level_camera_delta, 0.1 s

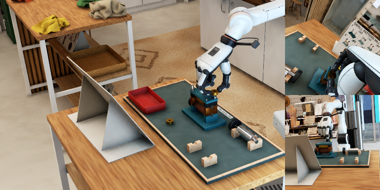R 208 854 1612, 0 100 -1, -90 -1 -43, 12, tips 24 42 154, 25 89 156, 9 62 104, -14 58 92, -30 55 83. Camera 994, -4 46 89, 100 8 0

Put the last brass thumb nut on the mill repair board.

R500500500500500500488t500504499i501495498m500500495r500500496l501501497
